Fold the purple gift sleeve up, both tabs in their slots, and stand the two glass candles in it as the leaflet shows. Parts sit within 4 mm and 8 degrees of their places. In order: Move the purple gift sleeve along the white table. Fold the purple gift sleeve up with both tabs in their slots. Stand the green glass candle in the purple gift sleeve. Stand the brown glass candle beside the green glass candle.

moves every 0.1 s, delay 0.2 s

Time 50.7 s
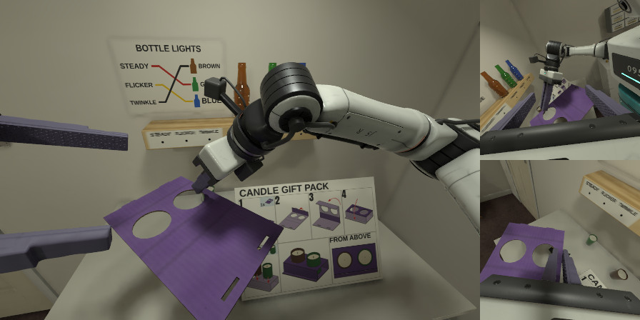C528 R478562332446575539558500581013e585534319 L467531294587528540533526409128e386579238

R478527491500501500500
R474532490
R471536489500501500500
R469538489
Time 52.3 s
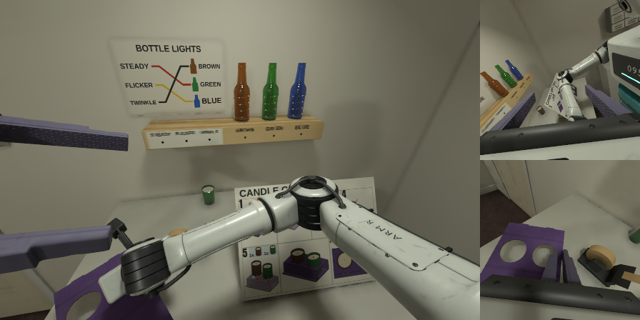C528 R431622325452574547569499572013e534562318 L467532294587528540533526409128e386579238

R488524521500506501500
R493520513500504500500
R498518507
R500517503
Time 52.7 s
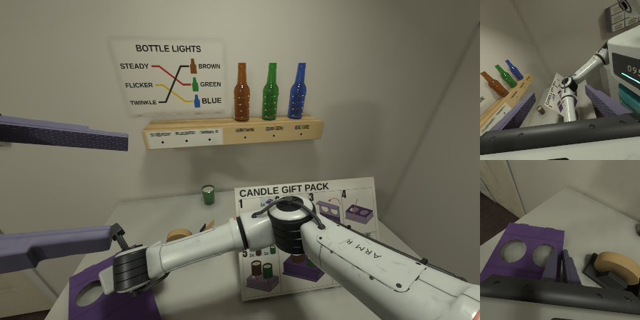C528 R423635335457574552577500564013e525570312 L467531294587528540533526409128e386579238

R500510501
hold
hold
hold
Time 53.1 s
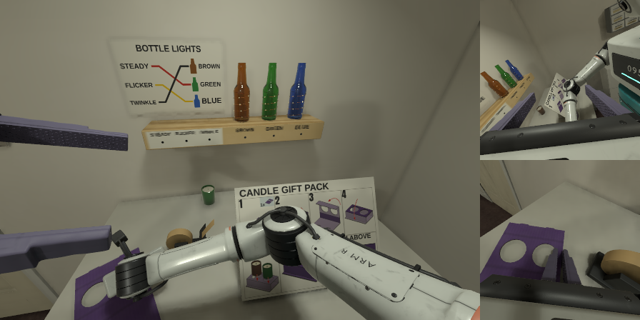C528 R422641337458574553578500562013e523573310 L467531294587528540533526409128e386579238

R500501500500500500527
hold
hold
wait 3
R499495499
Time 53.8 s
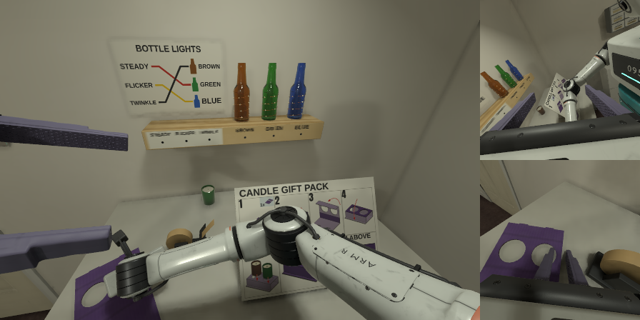C528 R422641337459574553578500562029e523573310 L467531294587528540533526409128e386579238

R499485499
R499478493501497501526 L497505502499499501460
R498479481501491503500 L492514507498498502460
R497484471502486505500e516494510 L486525513497498502460
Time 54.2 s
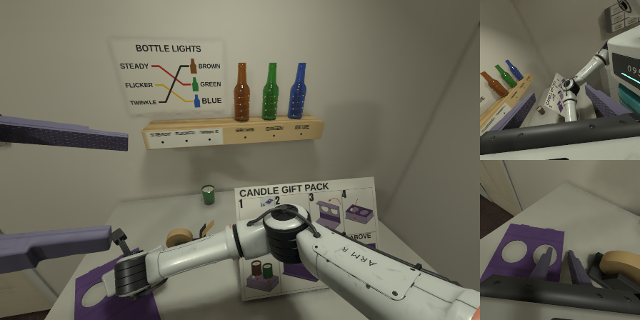C528 R422638336458574552578500562040e523572311 L467531294587528540533526409128e386579238

R497488467503484505500e517495509 L481535517495497503460
R499491467503484505500e518498508 L478541520494495505462
R502494468502484505500 L477543521494495505500
R506497471502484505500 L476544521494495505500
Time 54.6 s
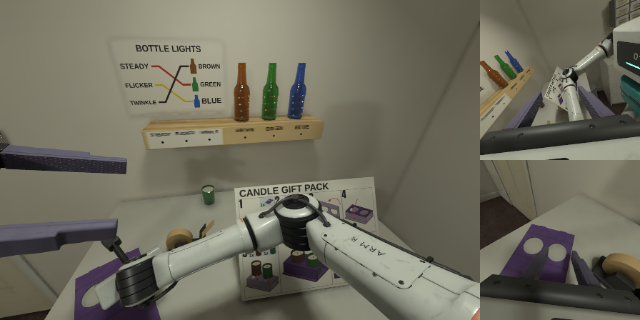C528 R421631325445570546565502576066e529569315 L461542299585533541535523409088e386583233

R510500475502483505500 L476544521494495505500
R514502478502484505500 L476542521494495505500
R516503480502485505500 L478541519494496505500
R518506481502485505500e542530494 L478540518494496505500
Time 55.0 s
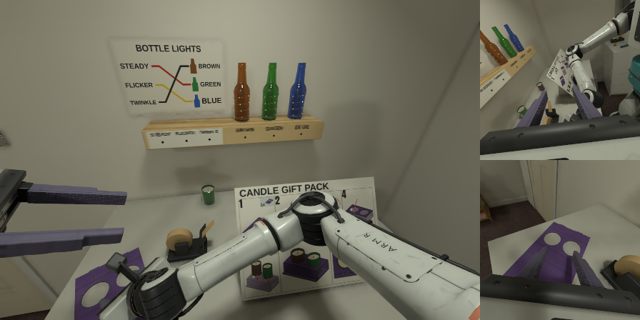C528 R424629312430563533544503590066e540570318 L451561308579542544541517410065e386587227

R521507483502484505500e549541487 L477541520494495505500
R525508485503484505500e547528488 L476542521494494505500
R524508486503485505500e540513491 L476543521494495505500
R521508488502487505500e533505493 L476544521494495505500
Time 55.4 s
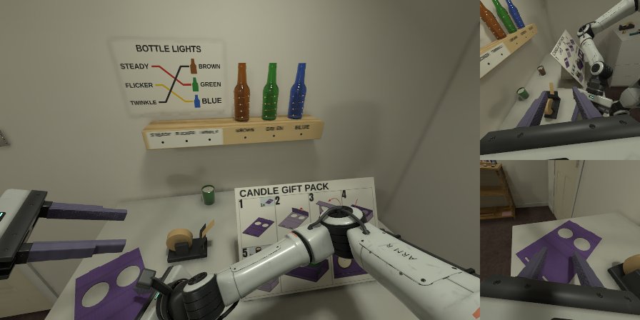C528 R432631304420557517522503597066e557580317 L440579316574551544545512412065e386588226

R518507491501490504500e525502495 L476544521494495506500
R513506494500493503500e517501496 L475544521494495506500
R506503497500496501500e508500498 L475543521494495505500
Re501499500 L475543520494494505500
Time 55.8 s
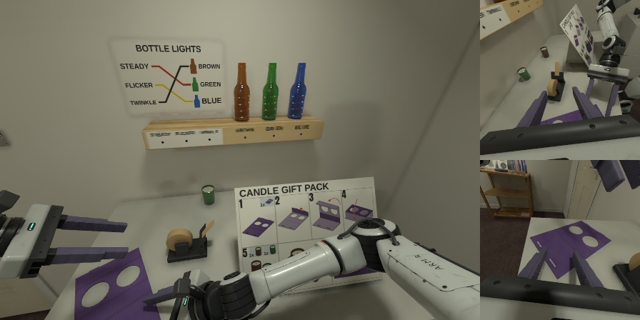C528 R442634299414551502503500600066e572584314 L430598325566561544551507414065e388589228

L475543520494494506500
L476542520495495506500
L477541520495495505500
L479537517495495504500
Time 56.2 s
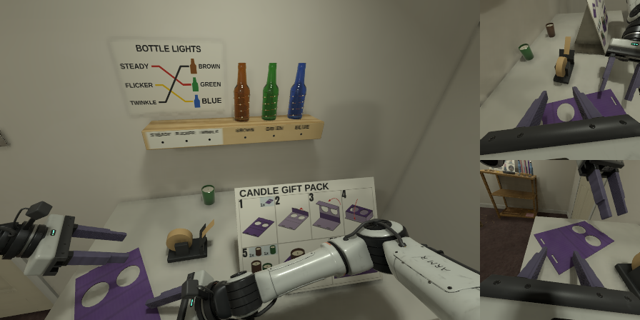C528 R443635298413550499499500600066e574584313 L419617334559569542556503417065e390589233

L484528514496496504500
L489519509
L495508505499499502500
L498502502
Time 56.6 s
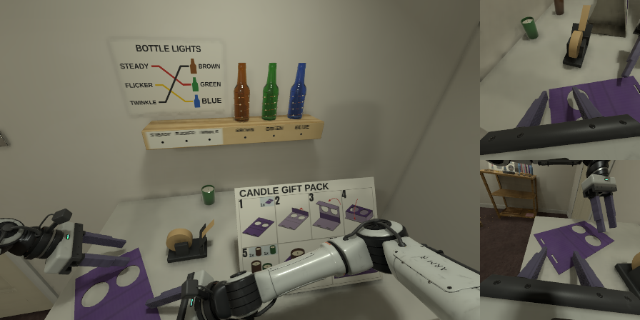C528 R443635298413550499499500600066e574584313 L410633341552575540561500421065e394587242

hold
hold
R500506501 L500505500500499500500
R500512502e501512493 L501511500
